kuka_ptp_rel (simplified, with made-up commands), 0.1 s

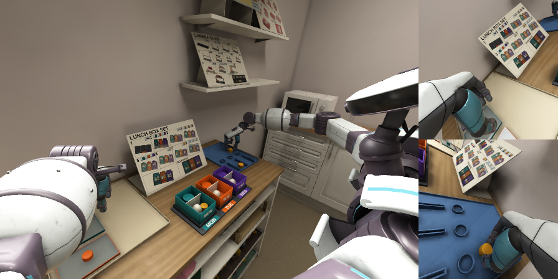R joints 114 60 -97 73 112 -50 -43, 847 -464 35, 2 -6 -100, 71 71 -3, 14, tips 21 34 154, 23 83 155, 9 54 85. L joints 135 72 -109 102 90 -49 7, 755 410 155, 0 0 -100, -92 39 0, 43, tips 22 -26 153, 34 -90 155, 9 -90 154. Torso joints 421. Base. Camera 178 552 628, 60 -69 -41, -73 -68 7

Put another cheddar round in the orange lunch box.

R: PTP_REL {A1 0.83, A2 0.25, A3 -0.02, A4 0.66, A5 -0.37, A6 -0.57, A7 0.82}
R: GRIP(0.0)
L: GRIP(44.1)
